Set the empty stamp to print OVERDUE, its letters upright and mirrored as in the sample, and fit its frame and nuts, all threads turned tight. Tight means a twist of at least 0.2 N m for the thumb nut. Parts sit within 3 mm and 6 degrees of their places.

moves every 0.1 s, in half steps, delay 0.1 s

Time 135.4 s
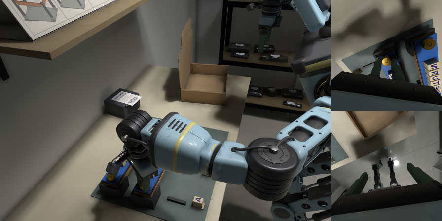C535 R595606509500600499549501587110e636567572 L476655375501600500454500589025e545601342

hold
hold
L501500502500536500500
L501500502500572500500
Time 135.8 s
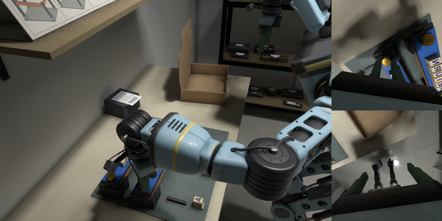C535 R595606509500600499549501587110e636567572 L476655375500600500459500591025e545602342

L498500501501584502500e499496498
L498500501501578502500
L500500500500548500500
hold
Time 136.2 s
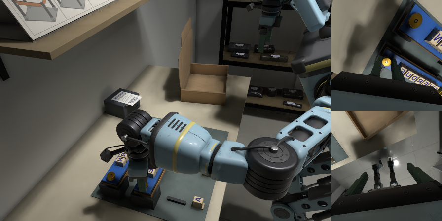C535 R595606509500600499549501587110e636567572 L476655375500600500510500600025e545601342

L500500500500504500500
hold
L500500500500502500511
hold
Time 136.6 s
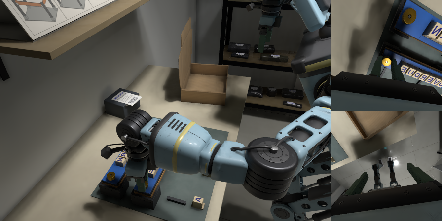C535 R595606509500600499549501587110e636567572 L476655375500600500517500599026e545601342

hold
hold
hold
L500492500
L502478499500498500540
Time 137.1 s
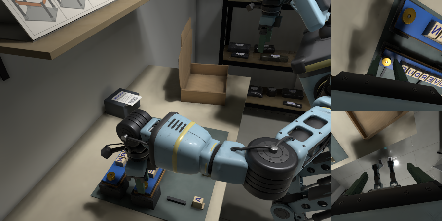C535 R595606509500600499549501587110e636567572 L476655375500600500518500598036e545601342

L510456499500492500540
L520436497500484500539
L540428496500466500500
L562428494500450500500
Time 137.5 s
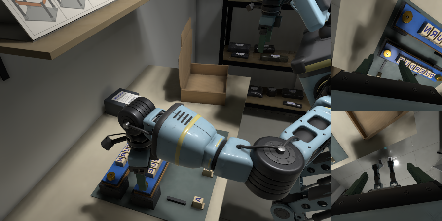C535 R595606509500600499549501587110e636567572 L480642375500600500503500600080e548599339

L576436490500440500500
L580448489501434498500
L580470491501432498500
L580488491499432498500
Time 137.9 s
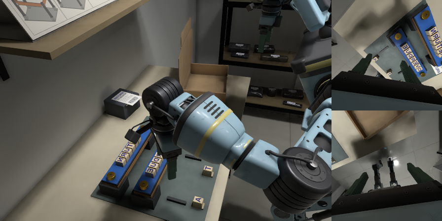C535 R595606509500600499549501587110e636567572 L497630373499600500456500590080e557600330

L575498493499438498500
L562502494501448498500
L540504496501466498500e526514483
L522502498501482498500e510510491
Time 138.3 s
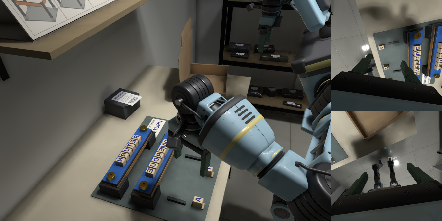C535 R595606509500600499549501587110e636567571 L511630371500600500426500567080e566603325

Le501506498
L502500499500498500500
L500500500
hold
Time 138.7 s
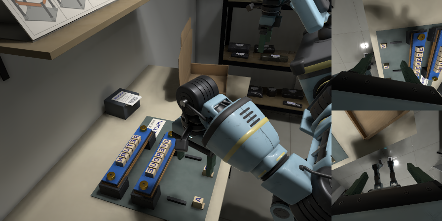C535 R595606509500600499549501587110e636567571 L512630371500600500423500564080e566604324

hold
hold
hold
hold
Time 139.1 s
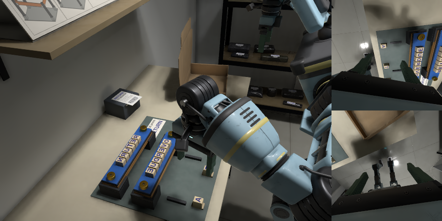C535 R595606509500600499549501587110e636567571 L512630371500600500423500564080e566604324

hold
hold
hold
hold
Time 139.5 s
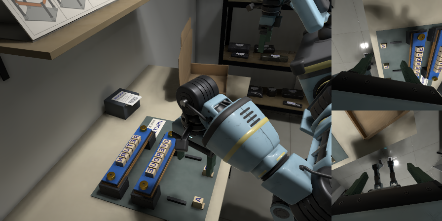C535 R595606509500600499549501587110e636567571 L512630371500600500423500564080e566604324

done
